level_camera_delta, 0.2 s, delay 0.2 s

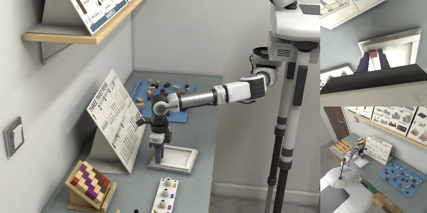R 4 885 1411, 1 100 0, 27 0 96, 28. Base. Camera 1780, 0 43 90, 100 -1 0

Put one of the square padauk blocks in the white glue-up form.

R501480505500500500503 B500500500
